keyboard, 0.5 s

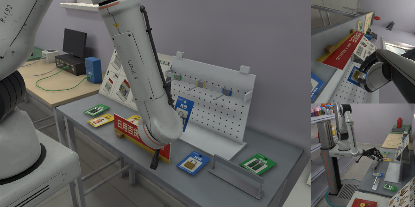R 74 398 729, 63 40 67, -71 -6 70, 26, tips 21 43 176, 33 88 177, 9 93 177, -14 61 80, -31 59 73. Base. Camera 542, 1 43 90, 100 -1 0

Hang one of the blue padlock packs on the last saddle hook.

> d68 r23 s59 i10 l10 x15
